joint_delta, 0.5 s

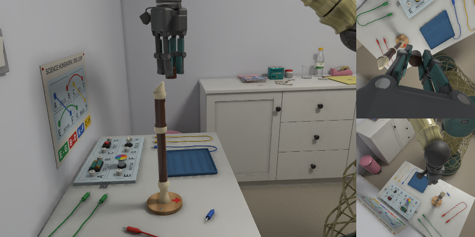R joints 133 26 41 88 130 71 105, 824 -176 354, 1 -1 -100, -92 -38 0, 27. Torso joints 592. Camera 1090 574 465, -34 -89 -30, -93 36 -3

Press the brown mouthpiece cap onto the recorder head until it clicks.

R455414536372534541487494
